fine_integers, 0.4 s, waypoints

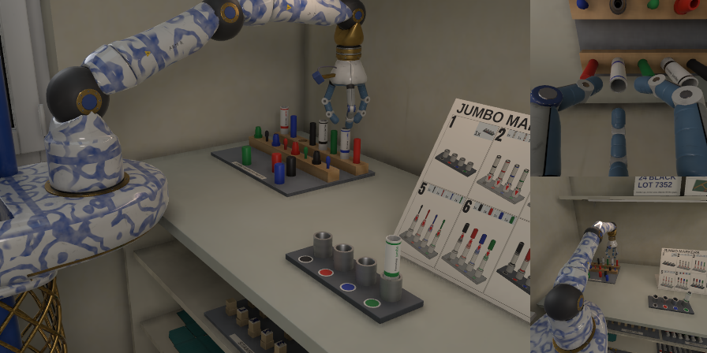R 704 -21 131, 2 1 -100, 53 85 2, 42, tips 0 -29 147, 25 14 146, -25 14 146. Base. Camera -291 -1138 522, 52 78 -34, 83 -56 -1
70390,-2119,13103,8651,30029,199,4156,0,-2898,14657,2480,1416,14623,-2502,1426,14620,0,0,0

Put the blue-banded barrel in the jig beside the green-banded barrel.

70415,-2096,12942,8635,30001,251,3829,0,-2598,14657,2280,1316,14623,-2302,1326,14620,21,-4,1
